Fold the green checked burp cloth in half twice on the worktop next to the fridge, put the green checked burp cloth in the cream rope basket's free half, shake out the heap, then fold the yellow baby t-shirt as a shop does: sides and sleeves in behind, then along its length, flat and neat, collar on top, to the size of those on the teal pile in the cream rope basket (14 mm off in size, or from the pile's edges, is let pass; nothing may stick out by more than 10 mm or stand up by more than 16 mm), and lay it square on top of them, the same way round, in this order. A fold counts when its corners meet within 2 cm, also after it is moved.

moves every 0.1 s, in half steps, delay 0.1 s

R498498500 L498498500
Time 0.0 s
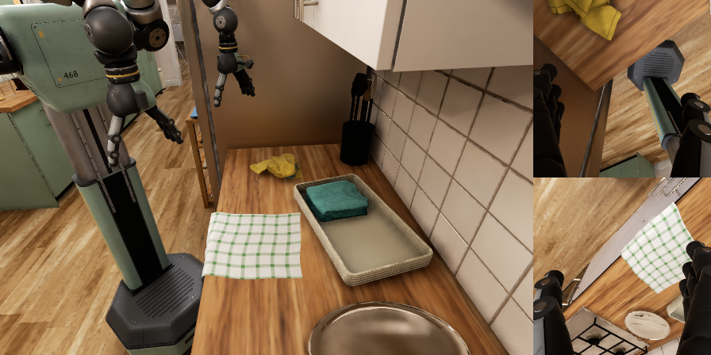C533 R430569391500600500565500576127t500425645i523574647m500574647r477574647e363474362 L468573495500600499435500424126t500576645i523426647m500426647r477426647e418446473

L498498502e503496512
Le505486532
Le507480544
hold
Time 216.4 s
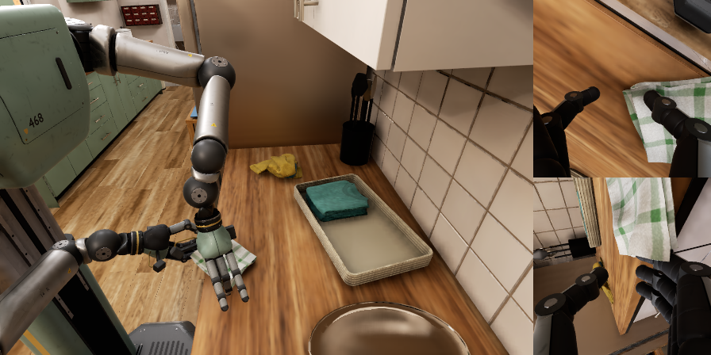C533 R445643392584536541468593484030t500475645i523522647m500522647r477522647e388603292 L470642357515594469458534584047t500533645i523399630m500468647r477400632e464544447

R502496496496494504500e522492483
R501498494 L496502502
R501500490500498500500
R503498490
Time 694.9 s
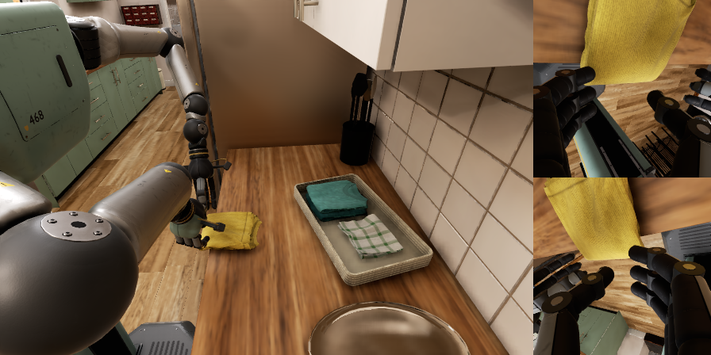C533 R451629385503586550471549418017t500482645i523516647m500516646r477516647e462540280 L448634420512583446515445418058t500539645i523462647m500462647r477462646e413531515

R517486454505516511500 L469504493489470495500
R517488454505516511500 L467504492492470497500
R517490452505518511500e469486453 L469502491492470497500
R519492454505518511500e471482457 L471504491492472497500
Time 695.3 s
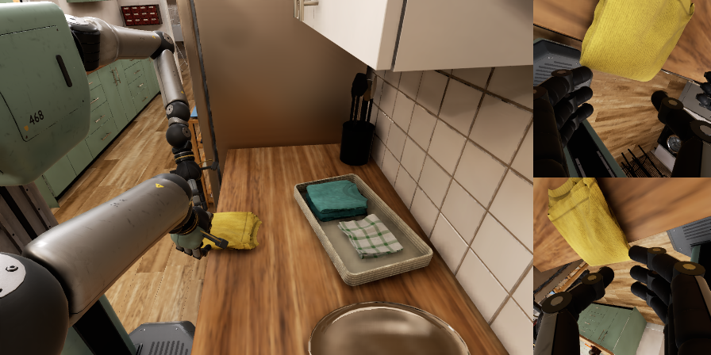C533 R455627375501585553456548424017t500482645i523516647m500516646r477516647e455537268 L442635419527579445530439427064t500542645i523460647m500460647r477460646e404534518

R521492455503518514500e469486459 L473504493490470497500e470522503
R522494457503518514500e470492463 L477504492490470497500e472528499
R518496462503518512500 L479504492491470495500
R516496466505518511500 L483504492491472495500
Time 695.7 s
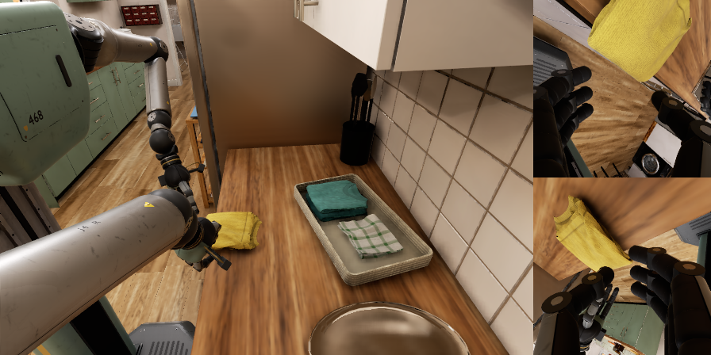C533 R460626366501583556441545433017t500482645i523516647m500516646r477516647e449534259 L437636417540574447544433440064t500542645i523460647m500460647r477460646e397538518

R517498470505518513500 L489506493491472495500
R517500474506520515500 L493506493493474495500
R516500476506522515500 L495508492495478492500
R516500476506522515500 L497510492495478490500
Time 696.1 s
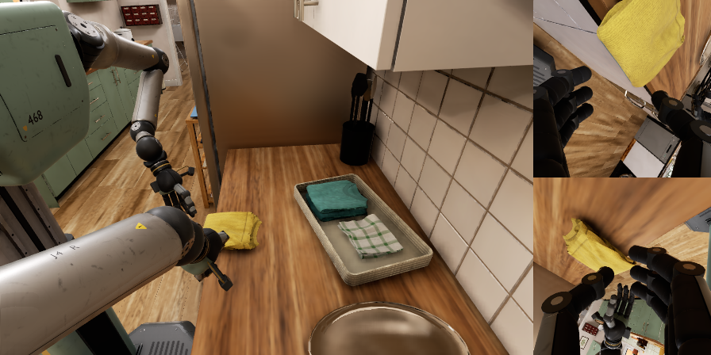C533 R464625360500581559428541444017t500482645i523516647m500516646r477516647e443534253 L435638416553570452552428453064t500542645i523460647m500460647r477460646e397546516

R516500476506522515500 L495510492495478489500
R514502476506522515500 L495510490497480488500
R516502476506522515500 L497512490497480488500
R516502478506522515500 L497512490495480490500
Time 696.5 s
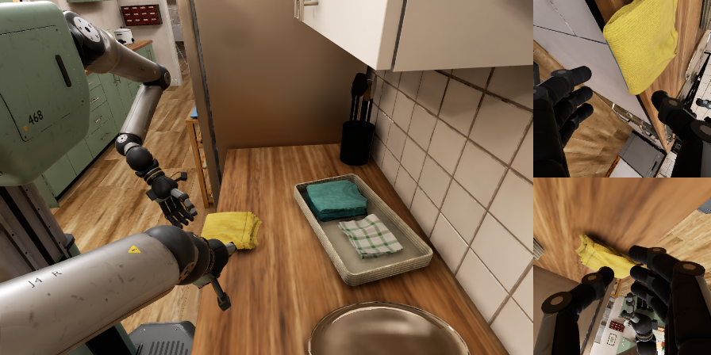C533 R468626355501578562415533459017t500482645i523516647m500516646r477516647e438534249 L435640414565564458552423464064t500542645i523460647m500460647r477460646e397559511

R516504480506522515500 L497514490495478490500
R516504482506522515500 L497514490497478488500e474562461
R518504480506522515500 L497514490497480488500e460558462
R514506482506522515500 L495516490497480490500e455554461
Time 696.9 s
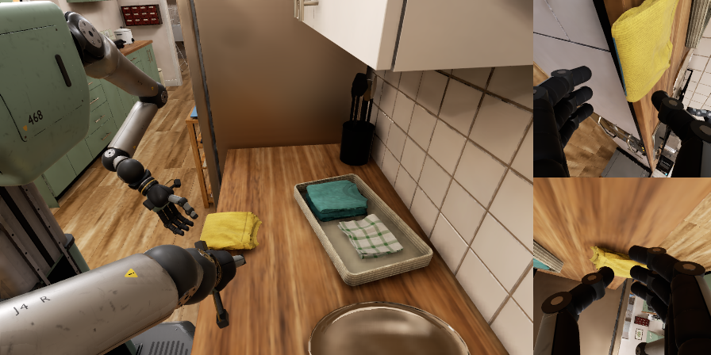C533 R472627350503576565406524476017t500482645i523516647m500516646r477516647e435535247 L435643413575557467551418475064t500542645i523460647m500460647r477460646e394572503

R514508482506522515500 L497516488495480490500e455550459
R516508484506522515500 L497518488495480490500e453546455
R519508486506522515500 L497518488497480490500e453544453
R517508488506520515500 L497518488497480490500e452540451
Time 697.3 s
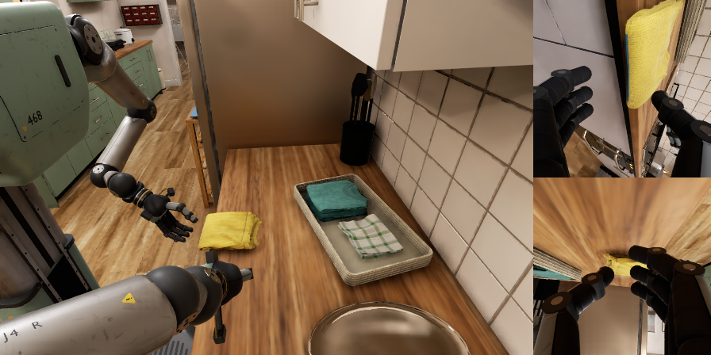C533 R476629346505573568401513493017t500482645i523516647m500516646r477516647e433536246 L435647410583550477548414485064t500542645i523460647m500460647r477460646e384582494

R515510488506520515500 L499516490495482490500e453534453
R511508491505518513500 L499514490495484492500e459528458
R509508493503514510500 L497512492497486494500e468522465
R508504497501510506500 L498510496500490496500e475514473
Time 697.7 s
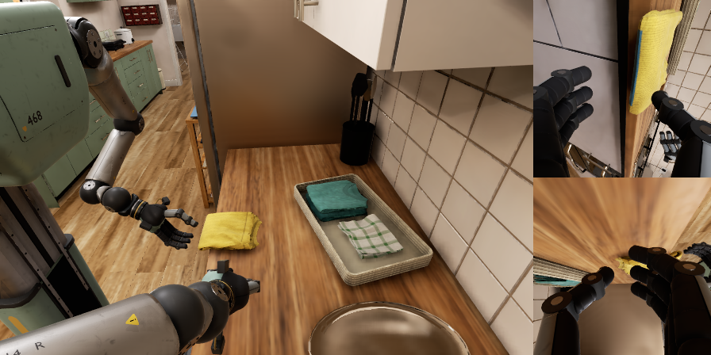C533 R479631344507571570400502508017t500482645i523516647m500516646r477516647e432537245 L435651408589544487544410494064t500542645i523460647m500460647r477460646e374590485

R504502500500506504500 L498506498500494496500e482508484
Le489504493
L498500500
hold
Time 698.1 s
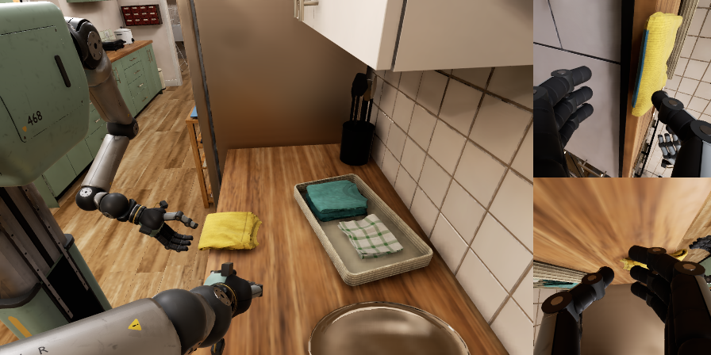C533 R480632344508571570401500511017t500482645i523516647m500516646r477516647e432538246 L435652408590542490542409496064t500542645i523460647m500460647r477460646e369592480

hold
R498500500
hold
L506498501e496498500
L518496500e490498499
L524494501500498500500e488498497
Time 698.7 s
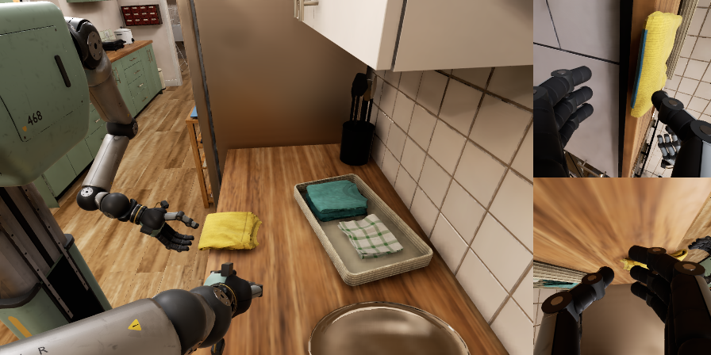C533 R480632344508571570401500511017t500482645i523516647m500516646r477516647e432538246 L436652408590542490542409496064t500542645i523460647m500460647r477460646e369592480

L524492501e492500497
L524492501500498498500e496502496
L522494502e498502496
L520494500500498498500
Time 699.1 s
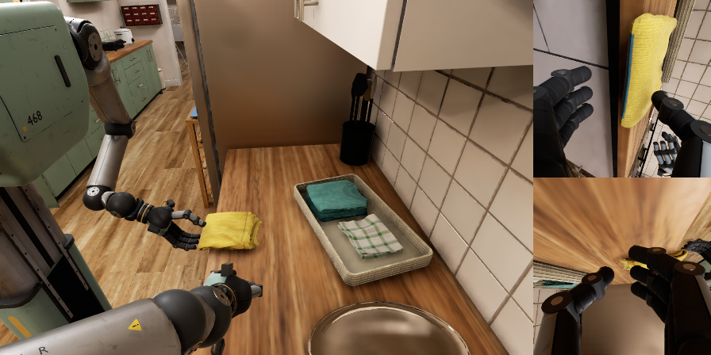C533 R480632344508571570401500511017t500482645i523516647m500516646r477516647e432538246 L442650408590542491542409496064t500542645i523460647m500460647r477460646e367592480

L518492502
L516492502500498500500
L514494500500498500500t500499500i500501500m500501500r500501500
L512494501500498498500
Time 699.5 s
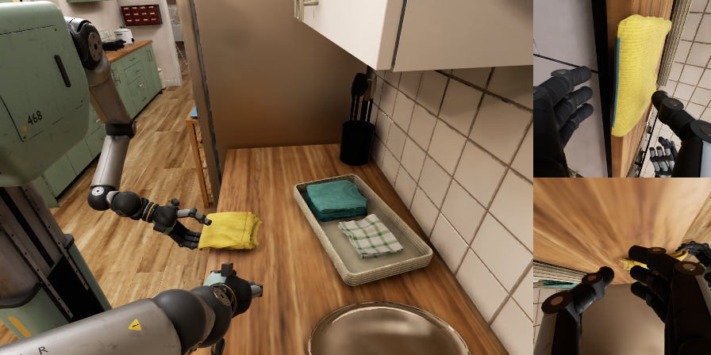C533 R480632344508571570401500511017t500482645i523516647m500516646r477516647e432538246 L446649408591541493541409497064t500542645i523460647m500460647r477460646e368593479

L508496501t500495499i500503500m500503500r500503500
L506498501t500498500i500502500m500502500r500502500
L506496499t500495500i500505500m500505500r500505500
L504496500t500495500i500505500m500505500r500505500
